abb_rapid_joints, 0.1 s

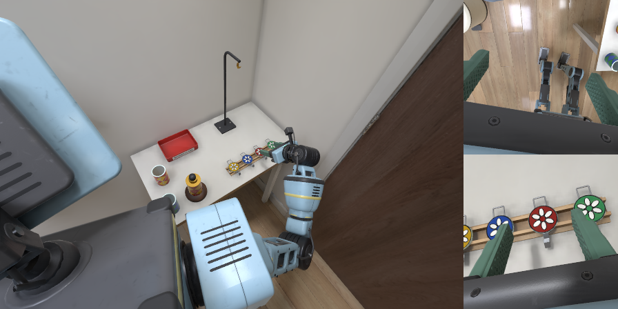R joints 24 38 43 102 -112 79 -36, 463 -575 96, 75 18 -64, 24 -97 0, 66. L joints 166 35 -100 75 -57 115 -137, 493 252 490, 0 0 -100, 0 -100 0, 110. Torso joints 360. Base. Camera 8 -223 808, 54 -21 -81, -33 -94 2
T_ROB_R: MoveAbsJ [23.8,37.7,42.7,102.4,-112.3,78.6,-35.6], vmax, fine, tool0;
T_ROB_R: g_MoveTo 66.3;
T_ROB_L: MoveAbsJ [165.9,35.3,-100.2,74.6,-57.5,115.1,-136.6], vmax, fine, tool0;
T_ROB_L: g_MoveTo 110.0;
Set_torso [360.0];
Set_base [0.0,0.0,0.0];

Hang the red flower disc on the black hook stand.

T_ROB_R: MoveAbsJ [24.0,37.5,42.1,102.1,-112.6,78.2,-35.8], vmax, fine, tool0;
Set_base [0.0,0.1,0.0];
